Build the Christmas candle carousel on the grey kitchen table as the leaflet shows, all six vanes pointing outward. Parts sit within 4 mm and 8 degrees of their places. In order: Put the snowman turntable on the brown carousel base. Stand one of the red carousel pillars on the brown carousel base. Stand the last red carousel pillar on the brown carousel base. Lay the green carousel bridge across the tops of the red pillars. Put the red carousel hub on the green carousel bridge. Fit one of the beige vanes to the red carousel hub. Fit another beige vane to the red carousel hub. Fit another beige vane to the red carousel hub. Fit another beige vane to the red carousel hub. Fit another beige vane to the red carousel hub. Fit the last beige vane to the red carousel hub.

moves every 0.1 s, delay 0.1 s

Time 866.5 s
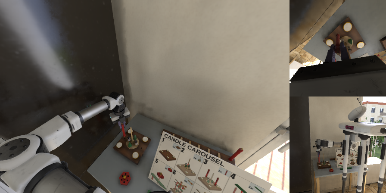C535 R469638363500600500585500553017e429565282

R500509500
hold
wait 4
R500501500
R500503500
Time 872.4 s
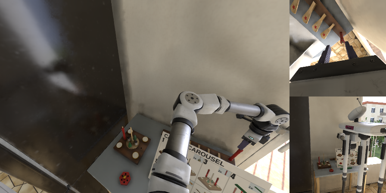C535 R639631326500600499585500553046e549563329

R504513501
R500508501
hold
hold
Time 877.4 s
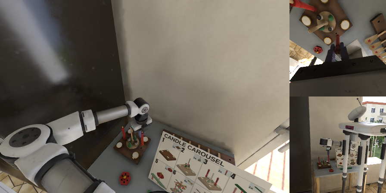C535 R501637346500600500585500552017e433563289

R497514499
R500508500
hold
R500500500
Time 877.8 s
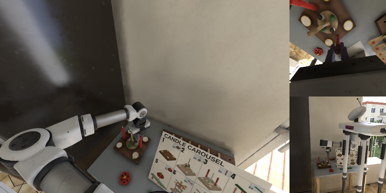C535 R500641345500600500585500553017e431565287

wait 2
R501501500
R502502501
R502504501
R501505501
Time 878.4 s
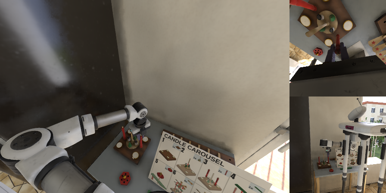C535 R500642345500600500585500553017e432565288

R500505500
R500505500
R500506500
R500506500
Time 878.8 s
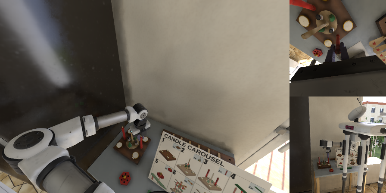C535 R500644346500600500585500553017e432567289

R500506500
R500505500
R500503500
hold
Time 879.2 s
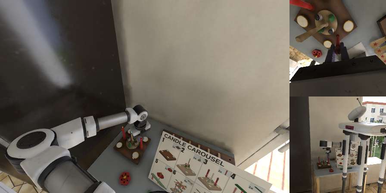C535 R500647346500600500585500553017e432568289

R500501500
hold
R499501500500500500519
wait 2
R500501500
hold
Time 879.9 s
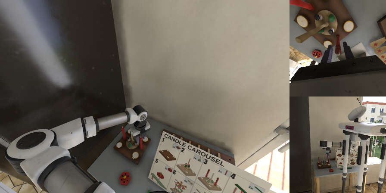C535 R500647345500600500585500553036e432568289

hold
R500499500
R500492500
R500482500
R499474500
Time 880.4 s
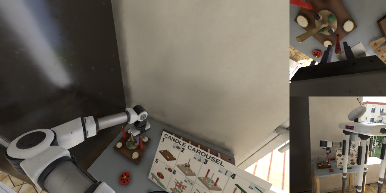C535 R500646345500600500585500553036e432567289

R500472500
R500475500
R500480500
R500488500
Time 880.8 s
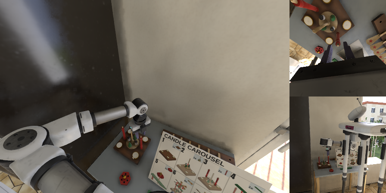C535 R500635345500600500585500553036e432561287

hold
hold
hold
hold
B497500500
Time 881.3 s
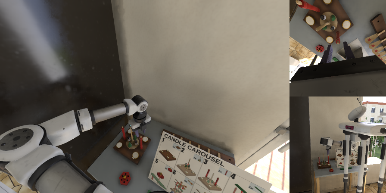C535 R500632345500600500585500553036e432560286

B487502502
B472503505
B457504508
B449505510
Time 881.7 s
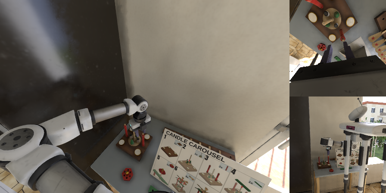C535 R500632345500600499585501553036e433560288

B448506510
B454505509
B466504506
B482502503
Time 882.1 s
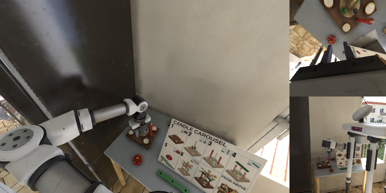C535 R500631346500600500585500553036e433560289

R501501502500500500500
hold
hold
hold
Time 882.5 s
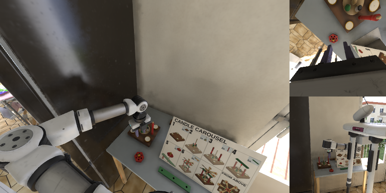C535 R500632345500600500585500553036e432560286

hold
hold
R502501498500500500520
R508501487
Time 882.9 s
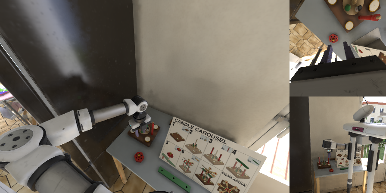C535 R500632345500600500585500553036e432560286

R516504475
R520515465500497500500
R522528461500494500500
R524540464500490500500
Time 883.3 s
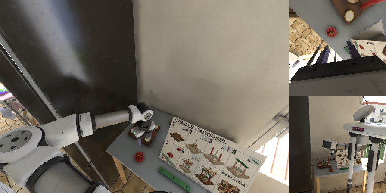C535 R507636334500600500583500555056e431560285

R527548469499485500500
R534549473499483500500e514535534
R540545474500483500500
R546537474500483500500
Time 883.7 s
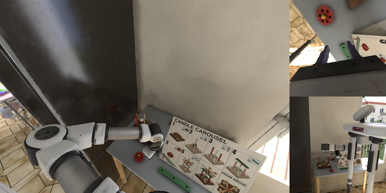C535 R520656321500600500570500572056e435570295

R548528473500484500500e537540544
R545519474500489500500e537536538
R539512477500494500500e535529531
R530507482e531522523
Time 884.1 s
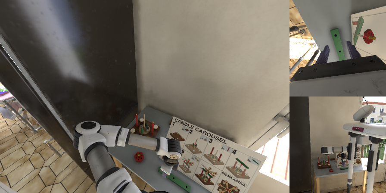C535 R540668309500600500555500584056e449587313

R522506487
R512509493
R504512498
R500508500
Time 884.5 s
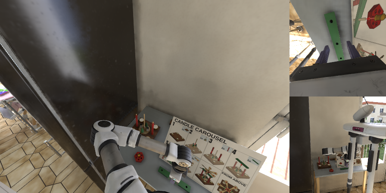C535 R547671305500600500554500584056e460594321

hold
R500500500
hold
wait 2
R500505498
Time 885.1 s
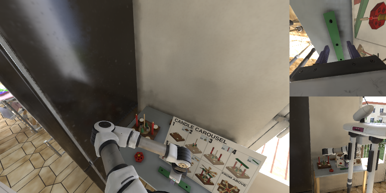C535 R548673305500600500554500584056e460595321

R500511497
R501512497500501500500
R501509499
R500507499
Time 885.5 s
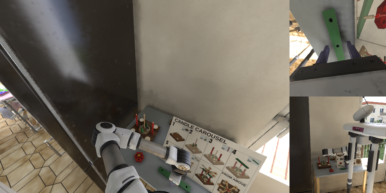C535 R548677303500600500554500584056e461597321

R500506500
R500504500
hold
hold
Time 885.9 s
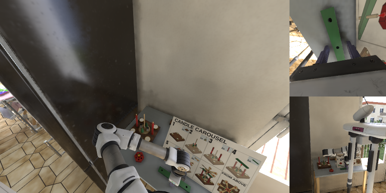C535 R548679303500600500555500584056e461598321

hold
R500500500500500500460
R500500500500500500460
R500500500500500500460
R500500500500500500460
R500500500500500500460
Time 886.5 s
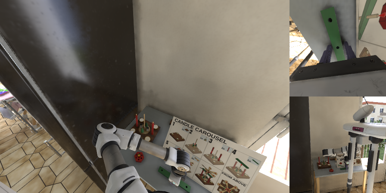C535 R548679303500600500554500584033e461598321

hold
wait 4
R499491501
R498481504
R494473512
